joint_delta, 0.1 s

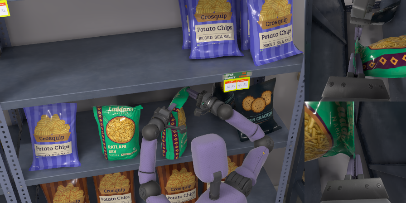R joints 10 94 43 111 64 -32 127, 425 -319 1191, 97 11 23, -23 -1 97, 2. L joints 105 -12 -27 66 79 -57 65, 409 -188 1197, 15 -99 3, 22 1 -97, 0. Torso joints 198. Camera -456 900 2249, 54 -60 -59, -76 -64 -4

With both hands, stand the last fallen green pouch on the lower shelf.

R498500499501491505505528 L500499500499501501498500
